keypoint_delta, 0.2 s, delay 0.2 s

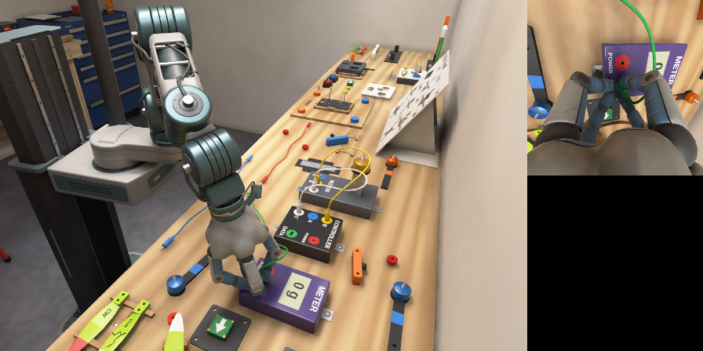R -20 517 433, 21 98 -5, 35 -13 -93, 20, tips 0 -16 154, 24 0 158, 0 23 157, -15 0 154. Base. Camera 570, 0 55 84, 100 -1 0

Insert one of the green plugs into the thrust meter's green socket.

R500504500494503516506499485t500485506i500500499m500502500r483500505
